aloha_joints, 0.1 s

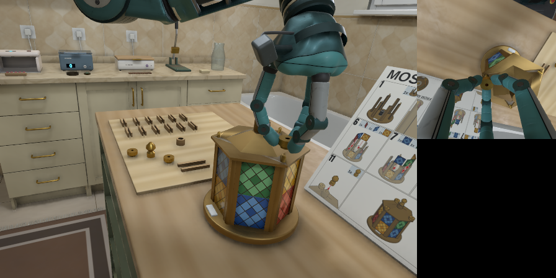R joints 55 41 69 -36 -91 -120, 336 -473 180, 0 1 -100, 52 85 0, 18, tips 0 -17 152, 15 9 152, -14 8 152. Torso joints 812. Base. Camera -7 -637 324, 68 63 -39, 70 -71 7
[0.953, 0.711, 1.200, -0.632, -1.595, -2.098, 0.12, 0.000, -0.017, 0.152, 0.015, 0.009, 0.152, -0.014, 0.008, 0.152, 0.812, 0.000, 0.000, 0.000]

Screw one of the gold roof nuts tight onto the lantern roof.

[0.951, 0.702, 1.183, -0.637, -1.572, -2.081, 0.02, 0.000, -0.003, 0.145, -0.006, -0.003, 0.139, 0.006, 0.000, 0.141, 0.812, 0.000, 0.000, 0.000]
